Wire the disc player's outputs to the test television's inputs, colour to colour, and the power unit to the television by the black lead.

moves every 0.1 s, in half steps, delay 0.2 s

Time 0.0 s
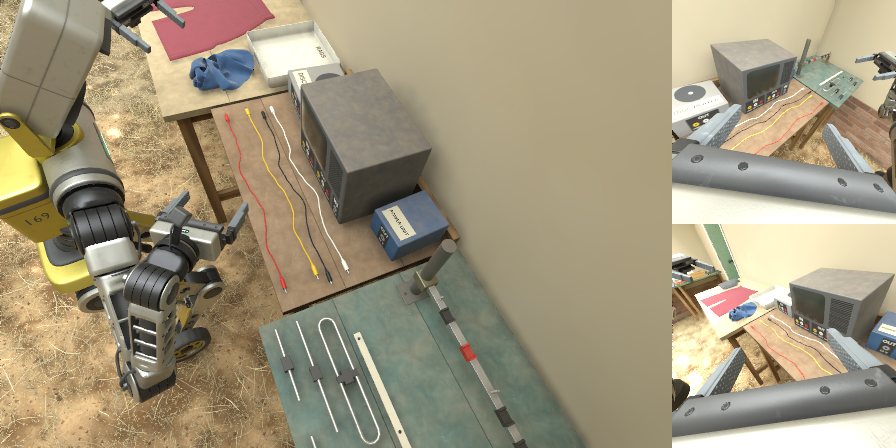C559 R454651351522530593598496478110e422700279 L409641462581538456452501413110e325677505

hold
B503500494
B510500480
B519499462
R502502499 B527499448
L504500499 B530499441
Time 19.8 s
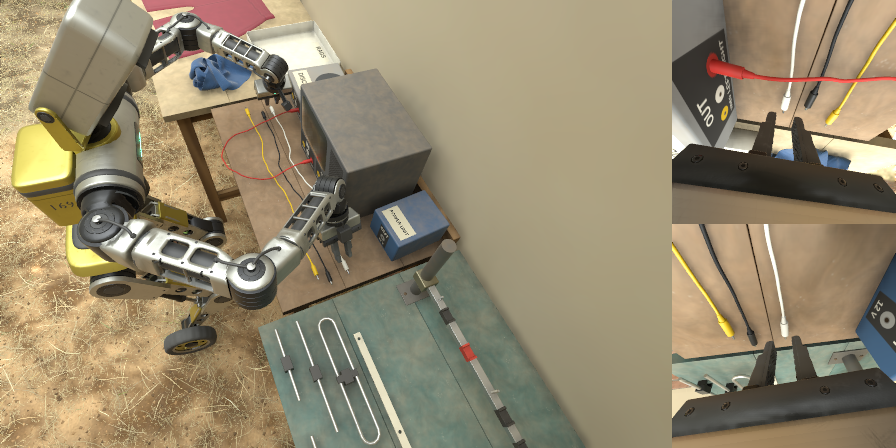C559 R524722354521590462588500548023e475662314 L463722500484591539407500462022e406667508

hold
hold
R499510498500502500500 L501508502
R499520496500504500500 L501518502500502500500
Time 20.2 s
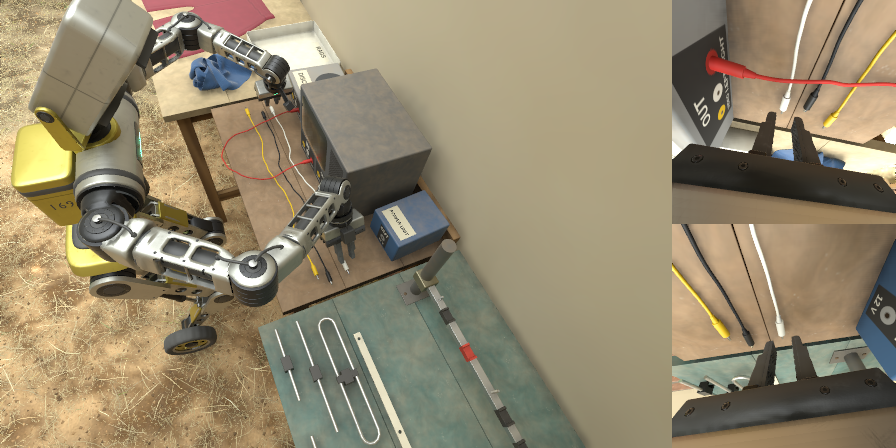C559 R525722354520590462588500547023e475662315 L463722500483591539408500461022e407667508

R499530496498506501500 L501530502
R499532498500506500500 L501534502500502500500
R498532501 L501532502
R498526501 L500526500
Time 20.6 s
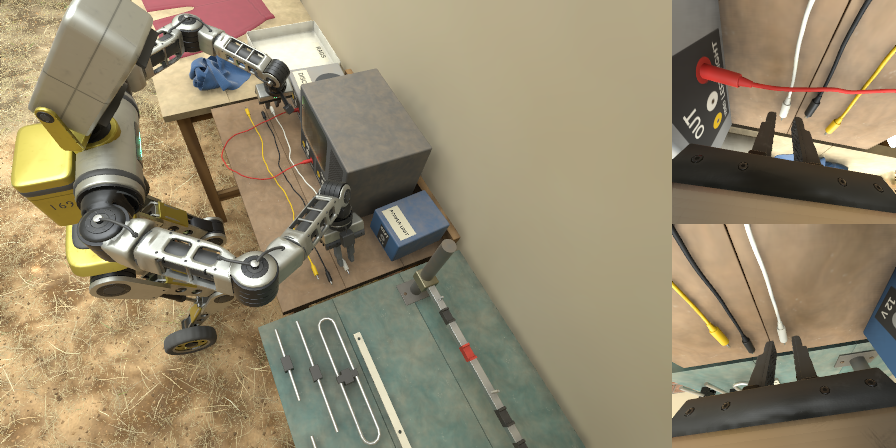C559 R525727353519590461590500544023e475663315 L463726500484590539408500462022e407668508

R500516500 L500518500
R500510500 L500510500
hold
hold
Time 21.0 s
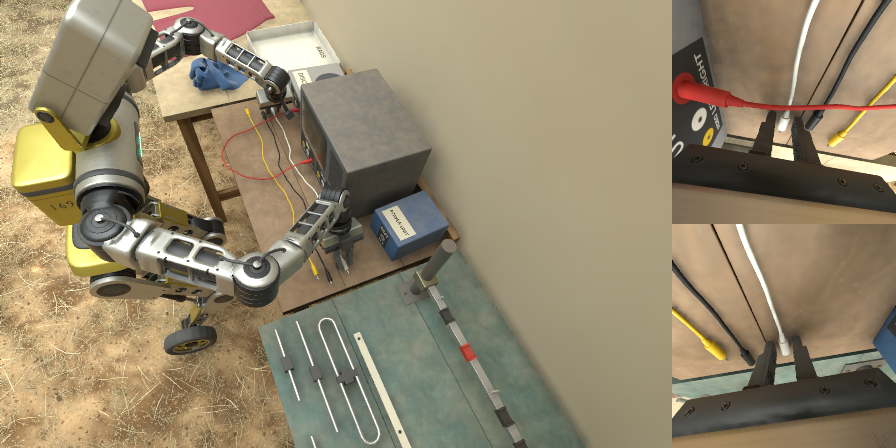C559 R524731353519590461590500543023e475666316 L463731501484591539407500462022e407670508

R500504500500500500478 L500502500500500500478
hold
hold
hold
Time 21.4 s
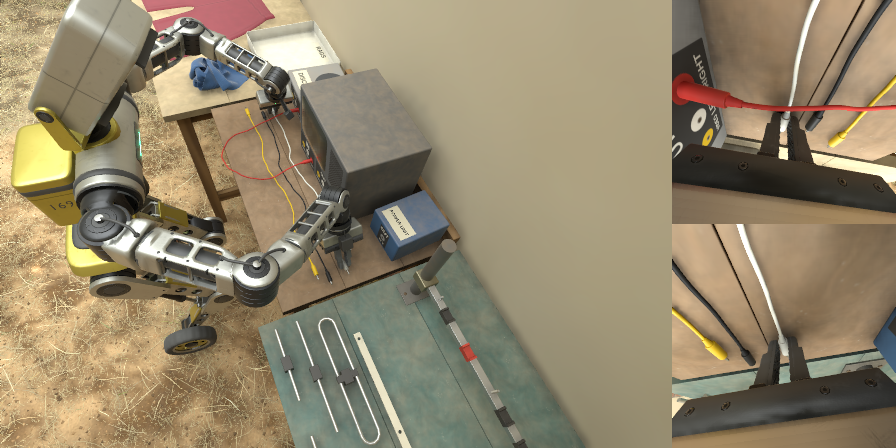C559 R524731353519590461590500543011e475666316 L463731500484591540407500462010e407670508

R502502499 L500500500
R498490499 L500488500
R494474500 L502472499500502500500
R488452503500494500500 L502452499500508500500
R484440509500486500500 L500442500500516500500
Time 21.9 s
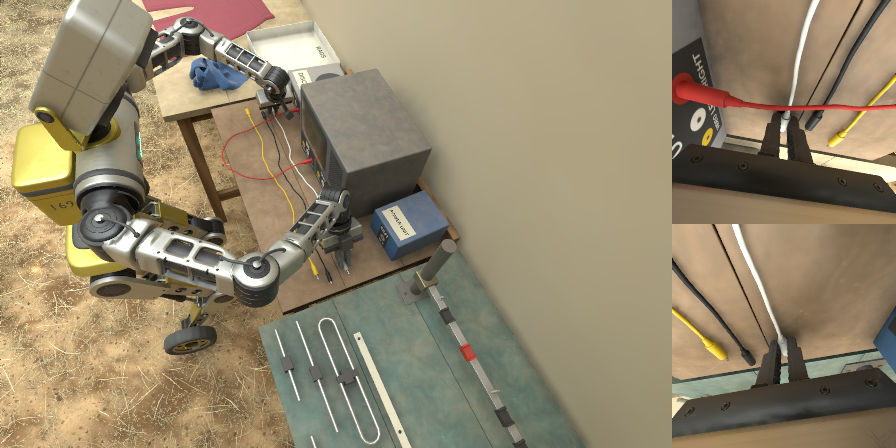C559 R524730353519590461590500543011e475665315 L463730501484590540407500462010e406669508

R478440525500476500500 L502442501500524500500
R471450539500470500500 L504452501501532502500
R467472553498466501500 L504472501501536502500
R463490562498466501500 L506490500500536500500
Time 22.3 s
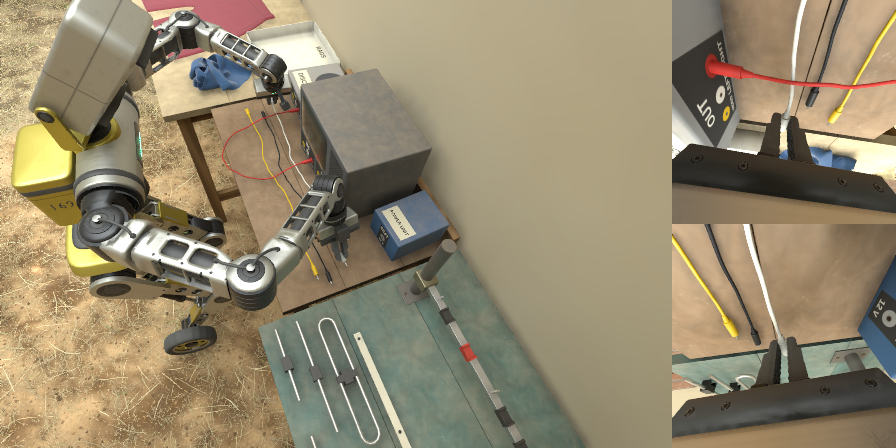C559 R521720356523590463585500552011e474661313 L463719500489591541404501473010e405666509

R463498568500466500500 L506500500500536500500
R463500568502466499500 L506500498498536501500
R463500568500466500500 L506500498498536501500
R463500570500466500500 L506500498499536498500
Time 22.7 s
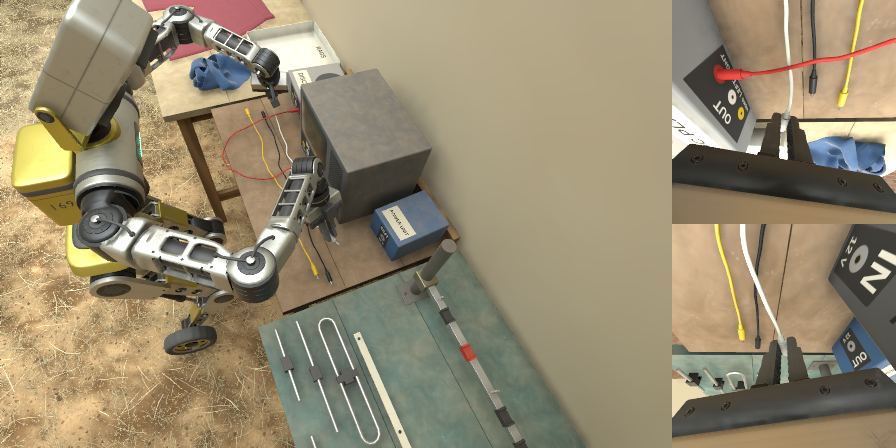C559 R512716370533590470567500574011e475658317 L465716500501590543400500503010e400664512

R463500570501468502500 L506500500499536498500
R465500570501468502500 L506500500500536500500
R467502571500466500500 L506500500500536500500
R467502571502466499500 L506500498500538500500
